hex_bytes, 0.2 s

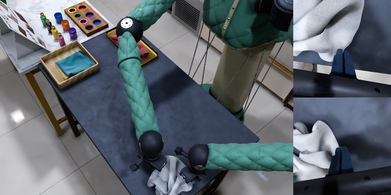R 26 1077 419, 4 100 -3, -80 5 59, 2. L 184 1077 374, -1 100 -1, 83 1 56, 2. Base. Camera 1104, 0 81 58, 100 0 0

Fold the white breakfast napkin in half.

7F27FB74C7D7803835FC780780474D7EA808801FDC800800800
